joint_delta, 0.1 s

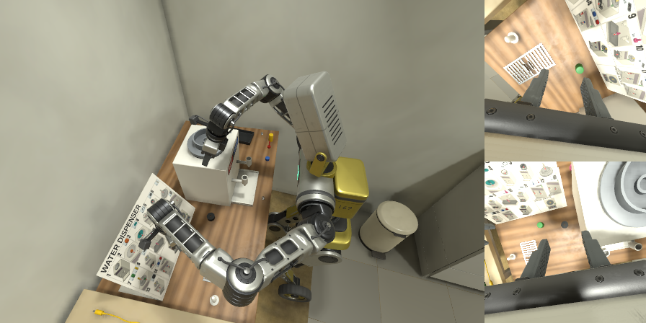R joints 132 4 -95 74 -68 93 -110, 447 39 430, 34 0 -94, -1 -100 0, 50. L joints 118 48 -112 82 -72 92 -103, 500 301 265, 0 0 -100, 72 -69 0, 50. Torso joints 353. Base. Camera 206 570 1066, 13 -64 -76, -98 -19 -1

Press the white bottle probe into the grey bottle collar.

R500499500499500500500500
